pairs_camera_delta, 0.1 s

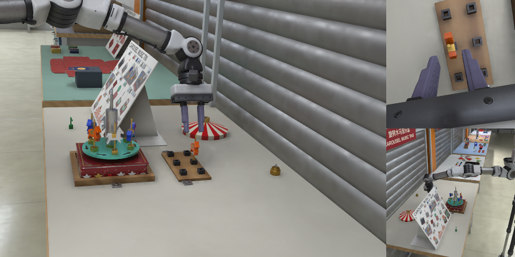R 1 -1 1288, 6 99 -9, -95 3 -32, 32. Base. Camera 509, 7 -95 -31

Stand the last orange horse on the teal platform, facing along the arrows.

position x=+0 y=+4 z=+0 | base forward=+0 left=+0 turn_left=+0.0
